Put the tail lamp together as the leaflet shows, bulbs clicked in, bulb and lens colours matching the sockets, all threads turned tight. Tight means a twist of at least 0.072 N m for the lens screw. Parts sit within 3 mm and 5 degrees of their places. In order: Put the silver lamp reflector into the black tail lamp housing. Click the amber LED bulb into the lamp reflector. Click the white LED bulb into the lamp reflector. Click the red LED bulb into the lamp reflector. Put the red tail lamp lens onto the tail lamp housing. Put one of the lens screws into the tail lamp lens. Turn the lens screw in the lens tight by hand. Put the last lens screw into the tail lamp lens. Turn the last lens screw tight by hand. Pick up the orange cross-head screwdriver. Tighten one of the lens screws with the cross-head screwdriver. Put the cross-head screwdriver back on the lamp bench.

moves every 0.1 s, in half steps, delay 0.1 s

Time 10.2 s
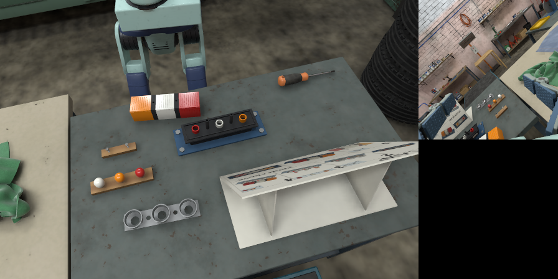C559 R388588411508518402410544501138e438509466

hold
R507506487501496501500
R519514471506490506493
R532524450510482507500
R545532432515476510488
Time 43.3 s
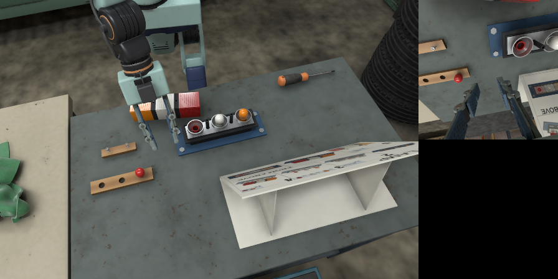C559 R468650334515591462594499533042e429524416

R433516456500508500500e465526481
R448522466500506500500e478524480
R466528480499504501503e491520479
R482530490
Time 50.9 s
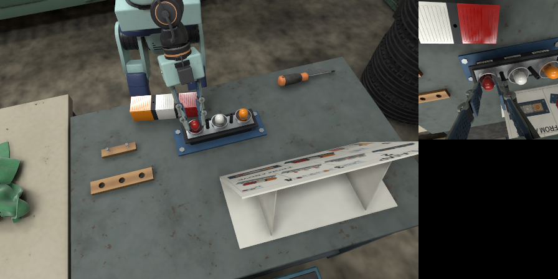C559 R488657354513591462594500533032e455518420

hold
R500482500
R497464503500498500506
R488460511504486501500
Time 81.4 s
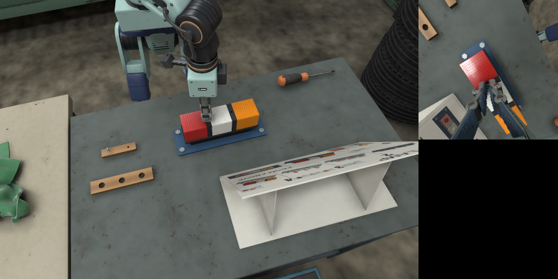C559 R497651355501600500514500599008e428543394

R500500500500606503500
R500500500501608501500
R500500500500606500500e531474518
R500500500499606501500
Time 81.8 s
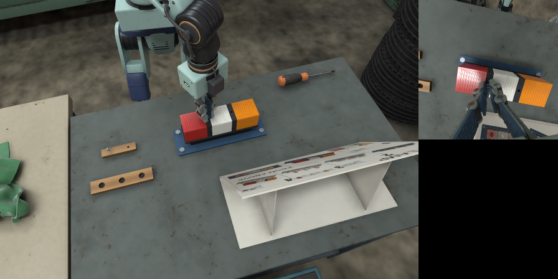C559 R497651355501600500582499557007e435536398

R500500500499608501500
R500500500500606500500e529480519
R500500500500604500500
R500500500500606500500
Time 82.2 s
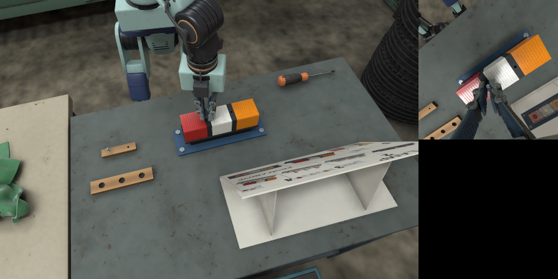C559 R497651355501600500598499479007e443531402

R500500500499608501500e531484515
R500500500499606501500
R500500500500606500500
R500500500500608500500
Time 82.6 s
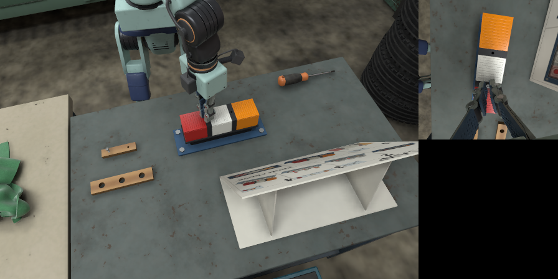C559 R497651355501600500551500414007e449528406

R500500500500606500500e528492515
R500500500499606501500
R500500500499600501500
R500500500500592500500
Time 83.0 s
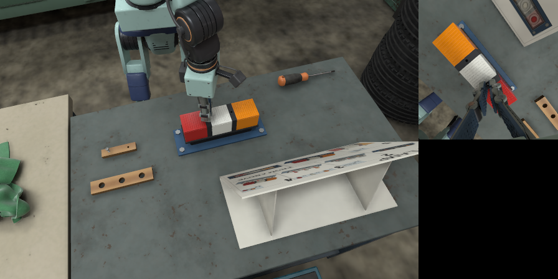C559 R497651355501600500472500404007e456525409

R499500499500564500500
R499500499500528500500
hold
hold
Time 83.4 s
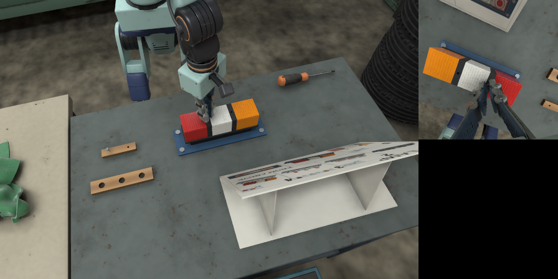C559 R497651355501600500438501422007e460524411

R500500500499500501510
R500500500500500500508
R500500500
hold
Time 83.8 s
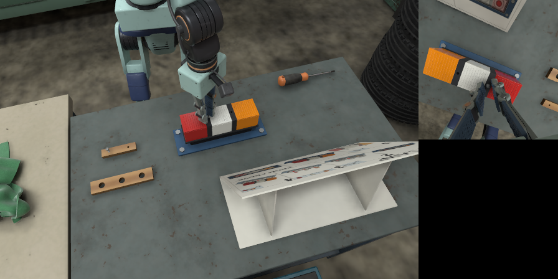C559 R497651355501600500438500422016e460524411

R500500500500494500500
R500500500499466501500
R500500500500432500500
R500502500501408501500
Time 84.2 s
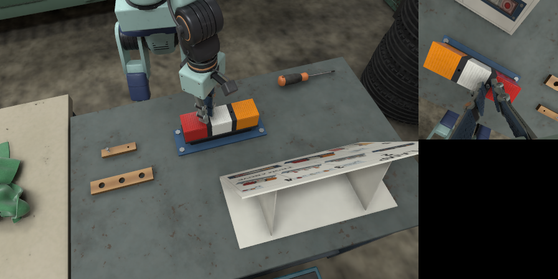C559 R497651355501600499453500411016e460524411

R500502500500398500500
R501500501500394500500e466508485
R500500500500392500500
R499500499500394500500
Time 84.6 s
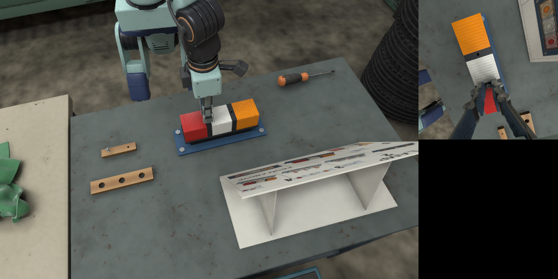C559 R497651355500600500529500404016e454526408

R500500500500394500500
R500500500500394500500e466514482
R500500500500392500500
R500500500501392501500
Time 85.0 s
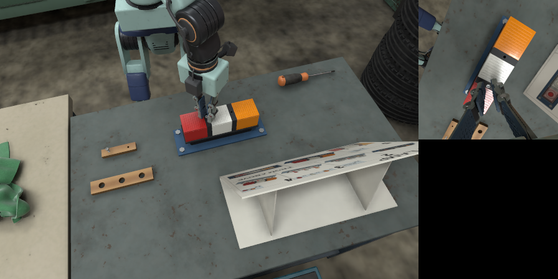C559 R497651355501600499590499456016e448528405

R501502501501394501500e466520480
R500502500501394499500
R497500500501392499500
R500500500500394500500e466526482
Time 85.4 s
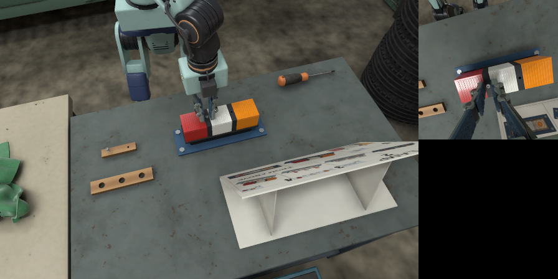C559 R497651355501600500593499536016e440532401

R503500500500394500500
R500500500500392500500
R500500500500392500500e466530480
R500502500500394500500
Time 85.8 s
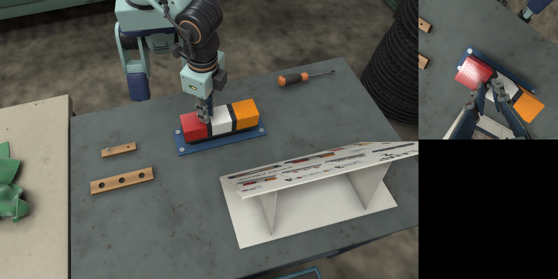C559 R497651355501600500537500593016e433538397

R499502499500394500500
R500500500500394500500e471536481
R500500500500394500500
R500502500500392500500
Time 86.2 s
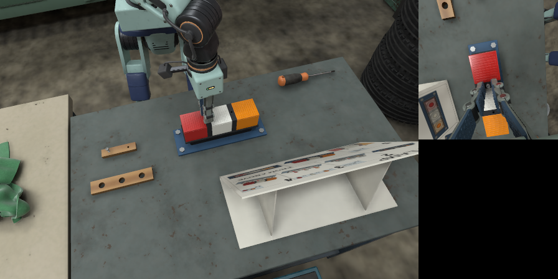C559 R497651355501600500458501591016e426545393

R501500501500394500500e478536483
R500500500500394500500
R499502499500392500500e480538485
R500502500500394500500
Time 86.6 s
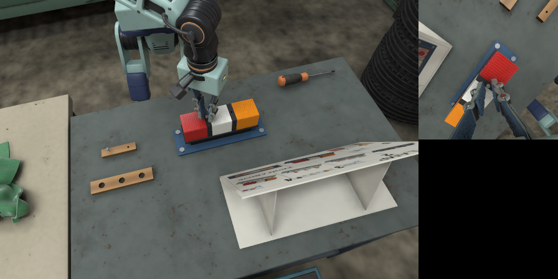C559 R497651355501600500405501531016e421553390

R501500501500394500500e485534487
R500500500500392500500
R500500500500394500500e487532490
R500500500500402500500
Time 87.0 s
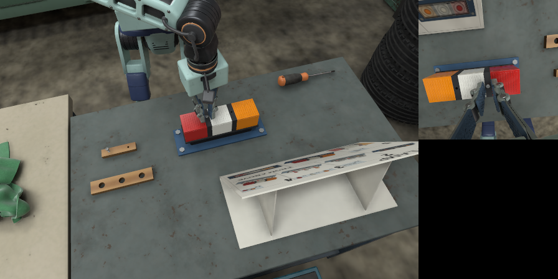C559 R497650355501600500412501452016e417560387

R500500500500420500500
R500500500500454500500e493516496
R500500500500484500484
hold
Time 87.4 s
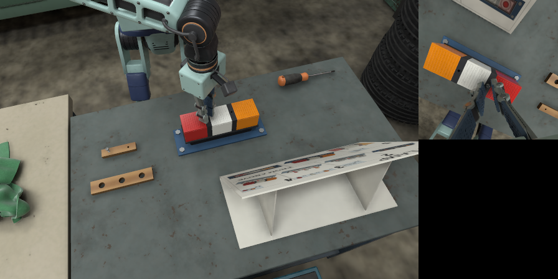C559 R497650355501600500445500416016e415565385

hold
hold
R500500500500506500500
R500500500500536500500
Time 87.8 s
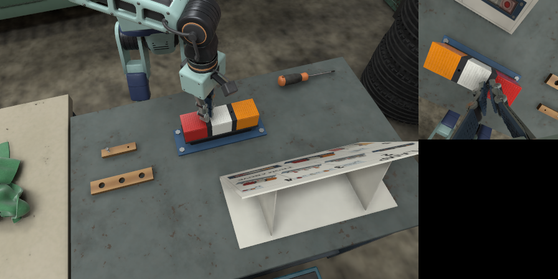C559 R497650355501600500445500416008e415566385

R500500500500568500500
R500500500500590500500e510474507
R500500500499602501500
R500500500499606501500e515470510
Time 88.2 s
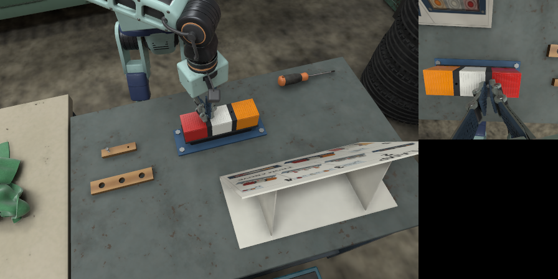C559 R497651355501600500410501457007e417562386

R499500499500608500500
R499500499500608500500
R500500500499608501500e520464512
R500500500499608501500
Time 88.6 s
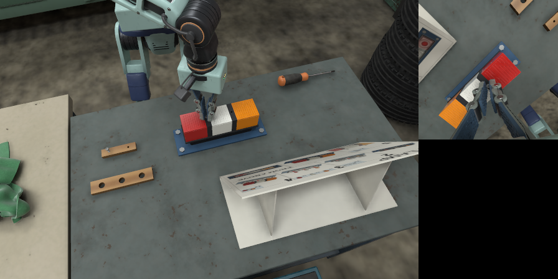C559 R497651355501600500407501537007e420554389

R499500499500606500500
R499500499501608501500e525468515
R499500499501606501500
R500500500500608500500
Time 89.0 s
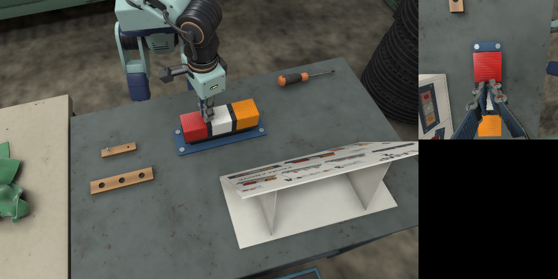C559 R497651355501600500464500593007e425547392

R500500500499606501500e528468518
R500500500499608501500
R500500500500608500500
R500500500500606500500e531472518
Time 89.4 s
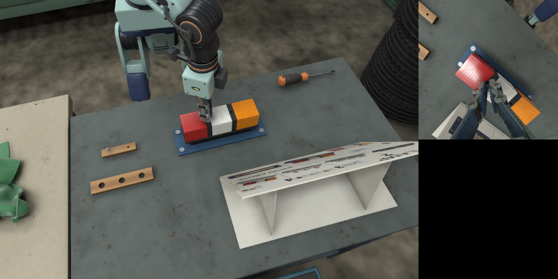C559 R497651355501600500544500590007e431540396

R500500500500606500500
R500500500500608500500
R500500500501606501500e534478518
R500500500501606501500
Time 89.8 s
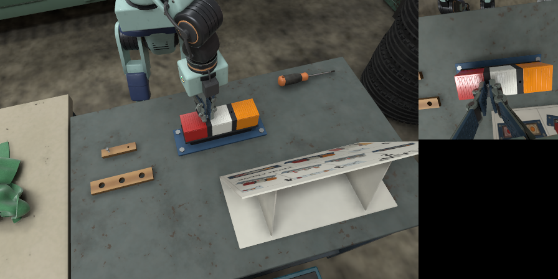C559 R497651355501600500596499530007e439533400

R500500500499608501500e532480516
R500500500499606501500
R500500500500606500500
R500500500500606500500
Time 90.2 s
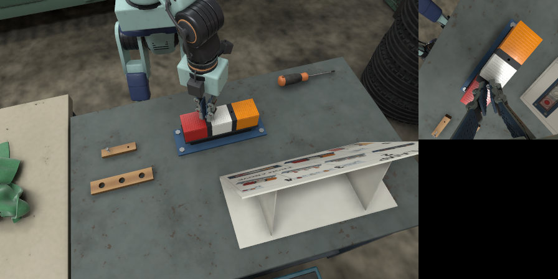C559 R497651355501600500587499450007e446529404

R500500500499608501500
R500500500499606501500e528490515
R500500500500606500500
R500500500500608500500
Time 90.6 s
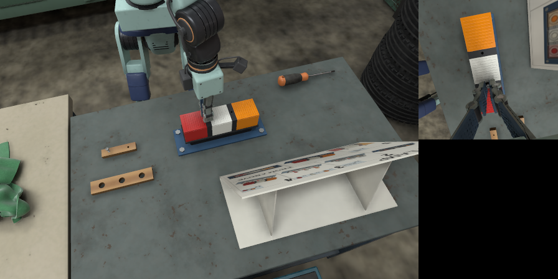C559 R497651355501600500523500403007e453526407

R500500500500606500500
R500500500499598501500
R500500500499580501500e518496507
R500500500500548500500
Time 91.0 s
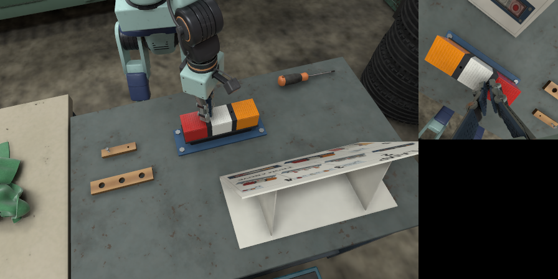C559 R497651355501600500449500414007e459525411

hold
hold
R499500499500500500510
R499500499500500500508
